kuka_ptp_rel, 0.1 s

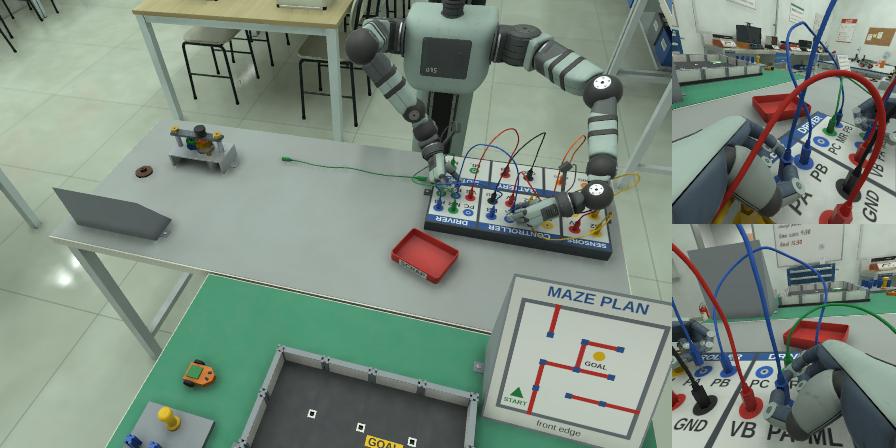R joints 113 2 44 110 10 52 32, 510 109 62, 23 79 -56, 97 -25 4, 3, tips 14 28 90, 15 48 91, 5 38 53, -8 37 46. L joints 91 49 59 59 0 -64 -41, 565 244 63, -40 -72 -56, -86 50 -3, 2, tips 14 -28 90, 15 -48 91, 6 -38 53, -8 -35 47. Torso joints 646. Base. Camera 1483 90 925, -65 -23 -73, -28 96 -5

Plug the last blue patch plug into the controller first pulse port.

R: PTP_REL {A1 -0.26, A2 -0.16, A3 -0.34, A4 -0.23, A5 -0.51, A6 0.10, A7 -0.26}
R: GRIP(0.5)
L: PTP_REL {A1 -0.40, A2 -0.05, A3 0.07, A4 0.03, A5 -0.20, A6 0.20, A7 -0.10}
L: GRIP(0.0)
L: SET_thumb({thumb_x 0.0, thumb_y -2.0, thumb_z -1.0})
L: SET_index({index_x 0.0, index_y 2.0, index_z -1.0})
